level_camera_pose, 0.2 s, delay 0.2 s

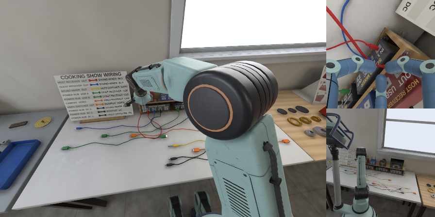R -117 457 490, -6 92 38, -17 -39 91, 16, tips 0 -17 133, 13 8 133, -13 9 133. Base. Head -8 45. Camera 596, 0 71 71, 100 0 0
R471614372494592538483461591016t500500500i500500500m500500500 B500500500 E500500

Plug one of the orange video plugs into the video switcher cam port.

R469611362487594531459466585014t500501500i500499499m501500500
